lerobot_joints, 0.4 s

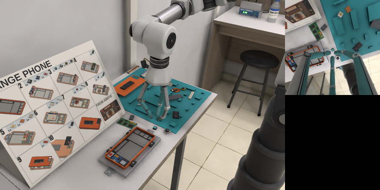R joints 72 18 -95 101 -109 83 47, 376 60 62, 0 0 -100, -79 -61 0, 13, tips 0 -13 200, 11 7 199, -11 6 199. Torso joints 437. Base. Camera 50 680 626, 43 -70 -56, -84 -54 3
{"j1.pos": 72.5, "j2.pos": 18.0, "j3.pos": -95.3, "j4.pos": 101.1, "j5.pos": -109.0, "j6.pos": 83.1, "j7.pos": 47.3, "grip.pos": 7, "thumb_x.pos": 0.0, "thumb_y.pos": -13.0, "thumb_z.pos": 199.6, "index_x.pos": 11.1, "index_y.pos": 6.6, "index_z.pos": 199.3, "middle_x.pos": -10.9, "middle_y.pos": 6.0, "middle_z.pos": 199.1, "t1.pos": 436.5, "forward.pos": 0.0, "left.pos": 0.0, "turn_left.pos": 0.0}

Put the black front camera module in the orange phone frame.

{"j1.pos": 69.1, "j2.pos": 17.5, "j3.pos": -97.6, "j4.pos": 98.0, "j5.pos": -113.0, "j6.pos": 79.7, "j7.pos": 46.3, "grip.pos": 7, "thumb_x.pos": 0.0, "thumb_y.pos": -13.1, "thumb_z.pos": 199.5, "index_x.pos": 11.1, "index_y.pos": 6.8, "index_z.pos": 199.2, "middle_x.pos": -11.0, "middle_y.pos": 6.0, "middle_z.pos": 199.1, "t1.pos": 436.5, "forward.pos": 0.1, "left.pos": -0.1, "turn_left.pos": 0.0}
